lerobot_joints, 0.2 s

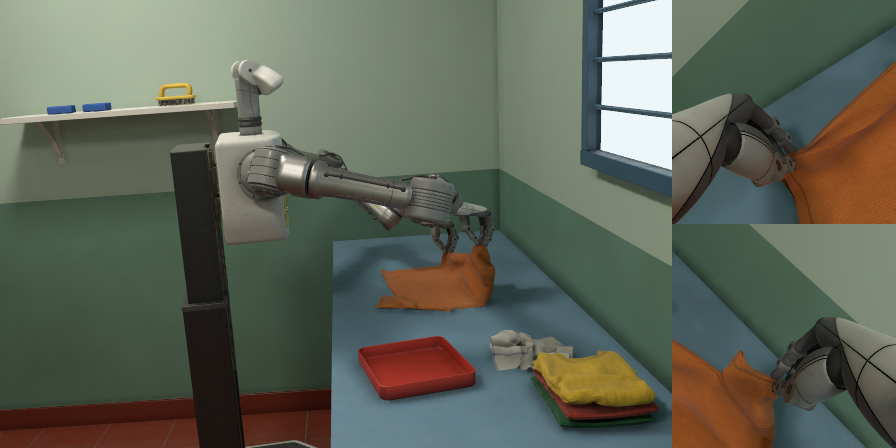R joints 71 36 -84 105 24 -69 90, 698 4 969, 20 4 -98, 96 17 20, 0, tips 18 47 133, 25 60 135, 6 58 134, -12 54 131. L joints 50 64 -81 105 11 -49 93, 689 300 868, 20 1 -98, -98 -4 -20, 0, tips 18 -46 133, 25 -62 135, 7 -62 136, -11 -56 131. Torso joints 763. Base. Camera 42 -1830 1482, 12 97 -22, 99 -14 -7
{"right_j1.pos": 71.3, "right_j2.pos": 36.4, "right_j3.pos": -84.0, "right_j4.pos": 104.7, "right_j5.pos": 23.9, "right_j6.pos": -69.2, "right_j7.pos": 89.5, "right_grip.pos": 0, "right_thumb_x.pos": 18.0, "right_thumb_y.pos": 46.6, "right_thumb_z.pos": 132.6, "right_index_x.pos": 25.3, "right_index_y.pos": 60.4, "right_index_z.pos": 135.3, "right_middle_x.pos": 5.9, "right_middle_y.pos": 57.9, "right_middle_z.pos": 134.3, "right_ring_x.pos": -11.5, "right_ring_y.pos": 54.2, "right_ring_z.pos": 131.4, "left_j1.pos": 50.3, "left_j2.pos": 63.6, "left_j3.pos": -81.3, "left_j4.pos": 104.6, "left_j5.pos": 10.7, "left_j6.pos": -49.5, "left_j7.pos": 92.9, "left_grip.pos": 0, "left_thumb_x.pos": 17.8, "left_thumb_y.pos": -45.7, "left_thumb_z.pos": 133.0, "left_index_x.pos": 25.1, "left_index_y.pos": -61.6, "left_index_z.pos": 135.3, "left_middle_x.pos": 6.6, "left_middle_y.pos": -62.3, "left_middle_z.pos": 136.0, "left_ring_x.pos": -11.2, "left_ring_y.pos": -55.8, "left_ring_z.pos": 131.3, "t1.pos": 762.5, "forward.pos": 0.0, "left.pos": 0.0, "turn_left.pos": 0.0}

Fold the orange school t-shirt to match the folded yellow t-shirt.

{"right_j1.pos": 71.3, "right_j2.pos": 36.4, "right_j3.pos": -83.9, "right_j4.pos": 105.0, "right_j5.pos": 24.2, "right_j6.pos": -69.5, "right_j7.pos": 89.5, "right_grip.pos": 0, "right_thumb_x.pos": 19.0, "right_thumb_y.pos": 57.5, "right_thumb_z.pos": 128.5, "right_index_x.pos": 23.3, "right_index_y.pos": 50.4, "right_index_z.pos": 131.3, "right_middle_x.pos": 5.8, "right_middle_y.pos": 55.6, "right_middle_z.pos": 132.8, "right_ring_x.pos": -11.5, "right_ring_y.pos": 54.6, "right_ring_z.pos": 131.4, "left_j1.pos": 49.9, "left_j2.pos": 63.7, "left_j3.pos": -81.1, "left_j4.pos": 104.8, "left_j5.pos": 9.9, "left_j6.pos": -49.5, "left_j7.pos": 93.3, "left_grip.pos": 0, "left_thumb_x.pos": 18.8, "left_thumb_y.pos": -58.1, "left_thumb_z.pos": 128.0, "left_index_x.pos": 23.6, "left_index_y.pos": -51.9, "left_index_z.pos": 131.5, "left_middle_x.pos": 6.2, "left_middle_y.pos": -56.4, "left_middle_z.pos": 132.9, "left_ring_x.pos": -11.2, "left_ring_y.pos": -55.7, "left_ring_z.pos": 131.3, "t1.pos": 762.5, "forward.pos": 0.0, "left.pos": -0.1, "turn_left.pos": 0.0}
